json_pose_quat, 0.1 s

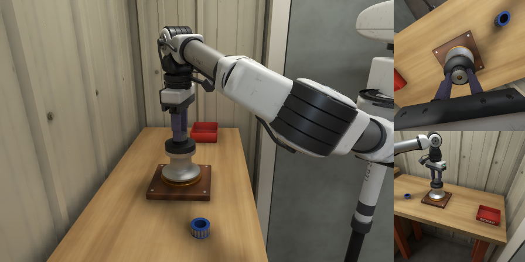R 703 -94 999, 0 -1 -100, 32 95 -1, 35. Camera 679 552 1249, -3 -93 -35, -100 3 -1
{"arm": {"position": [0.703, -0.094, 0.999], "rotation": [0.002, 0.163, 0.987, -0.003], "gripper": 0.035}}

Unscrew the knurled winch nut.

{"arm": {"position": [0.704, -0.093, 1.000], "rotation": [0.003, -0.071, 0.997, -0.003], "gripper": 0.000}}
